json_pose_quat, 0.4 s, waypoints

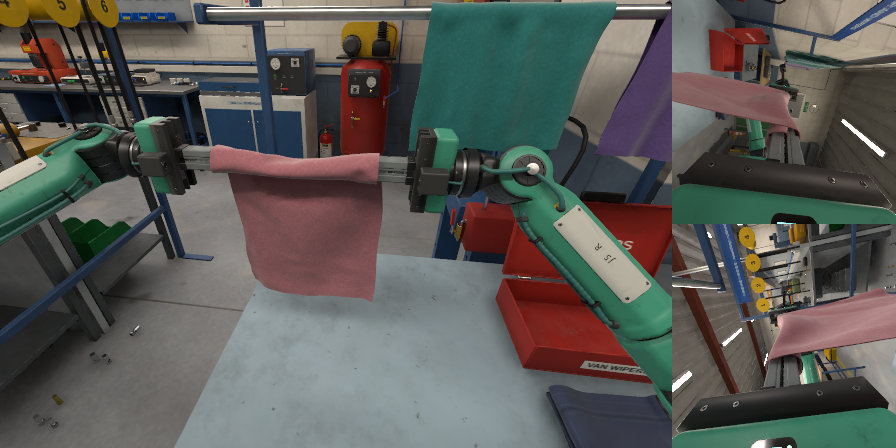R 570 34 430, -1 100 1, 0 1 -100, 2. L 572 244 431, 0 -100 1, -1 1 100, 2. Base. Head 8 32. Camera 144 14 601, 84 12 -53, 14 -99 0
{"right": {"position": [0.570, 0.034, 0.430], "rotation": [0.709, -0.705, -0.004, 0.001], "gripper": 0.002}, "left": {"position": [0.572, 0.244, 0.431], "rotation": [0.709, 0.705, -0.002, 0.002], "gripper": 0.002}, "base": [0.000, 0.000, 0.000], "head": [0.139, 0.559]}

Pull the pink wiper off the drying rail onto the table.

{"right": {"position": [0.569, 0.034, 0.430], "rotation": [0.709, -0.705, -0.005, 0.001], "gripper": 0.000}, "left": {"position": [0.572, 0.245, 0.431], "rotation": [0.709, 0.705, -0.003, 0.003], "gripper": 0.000}}
